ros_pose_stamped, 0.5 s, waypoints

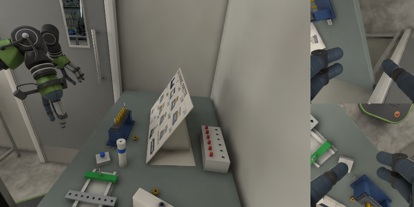R 332 -190 213, -2 6 -100, -41 91 6, 36, tips 0 -27 145, 12 27 147, -12 26 147. L 386 199 200, 50 -19 -85, -56 67 -48, 50, tips 0 34 146, 12 -33 147, -12 -33 147. Base. Camera 440 -744 533, 34 81 -47, 93 -37 2
right_pose: {position: {x: 0.3318, y: -0.1905, z: 0.2127}, orientation: {x: 0.212, y: -0.977, z: -0.032, w: 0.002}}
right_gripper: {position: 0.0365}
right_thumb: {thumb_x: 0.0000, thumb_y: -0.0273, thumb_z: 0.1455}
right_index: {index_x: 0.0115, index_y: 0.0266, index_z: 0.1468}
right_middle: {middle_x: -0.0115, middle_y: 0.0260, middle_z: 0.1467}
left_pose: {position: {x: 0.3861, y: 0.1987, z: 0.2002}, orientation: {x: -0.358, y: 0.892, z: -0.187, w: 0.204}}
left_gripper: {position: 0.0500}
left_thumb: {thumb_x: 0.0000, thumb_y: 0.0343, thumb_z: 0.1458}
left_index: {index_x: 0.0115, index_y: -0.0328, index_z: 0.1467}
left_middle: {middle_x: -0.0115, middle_y: -0.0328, middle_z: 0.1467}
base: {forward: 0.0000, left: 0.0000, turn_left: 0.000}

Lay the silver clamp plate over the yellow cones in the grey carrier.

right_pose: {position: {x: 0.3521, y: -0.2703, z: 0.1573}, orientation: {x: -0.021, y: -0.999, z: -0.025, w: 0.000}}
right_gripper: {position: 0.0362}
right_thumb: {thumb_x: 0.0000, thumb_y: -0.0269, thumb_z: 0.1454}
right_index: {index_x: 0.0115, index_y: 0.0266, index_z: 0.1470}
right_middle: {middle_x: -0.0115, middle_y: 0.0260, middle_z: 0.1466}
left_pose: {position: {x: 0.3854, y: 0.1988, z: 0.2004}, orientation: {x: -0.358, y: 0.892, z: -0.187, w: 0.204}}
left_gripper: {position: 0.0504}
left_thumb: {thumb_x: 0.0000, thumb_y: 0.0346, thumb_z: 0.1458}
left_index: {index_x: 0.0115, index_y: -0.0331, index_z: 0.1468}
left_middle: {middle_x: -0.0115, middle_y: -0.0331, middle_z: 0.1468}
base: {forward: -0.0001, left: 0.0000, turn_left: 0.000}
